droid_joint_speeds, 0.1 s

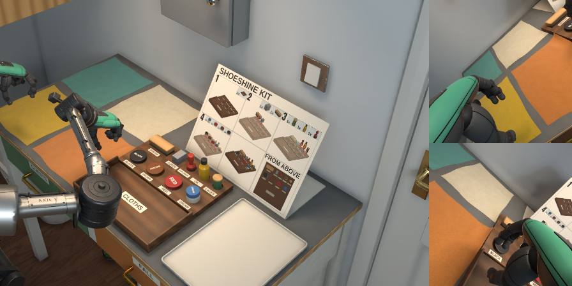R joints 79 26 -78 103 41 -82 67, 529 13 119, 1 0 -100, 99 14 1, 42, tips 15 20 124, 24 76 125, 6 77 125, -10 40 65, -21 39 59. L joints 11 46 14 137 49 -99 23, 415 302 182, -1 0 -100, -100 4 1, 54, tips 15 -11 124, 24 -80 125, 6 -82 125, -10 -40 66, -22 -39 60. Torso joints 241. Base. Camera -69 -1127 1172, 51 57 -65, 74 -67 1

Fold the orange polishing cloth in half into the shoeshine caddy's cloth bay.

[-0.04, -0.18, -0.05, -0.10, -0.10, -0.02, 0.08, 0.50, 0.000, 0.000, 0.000, 0.000, 0.000, 0.000, 0.000, 0.000, 0.000, 0.000, 0.000, 0.000, 0.000, 0.000, 0.000, 0.15, -0.02, -0.42, -0.24, -0.24, 0.24, 0.03, 0.48, 0.000, -0.013, 0.000, 0.000, 0.000, 0.000, 0.000, 0.012, 0.000, 0.000, 0.000, 0.000, 0.000, 0.000, 0.000, 0.000, 0.000, 0.000, 0.00]
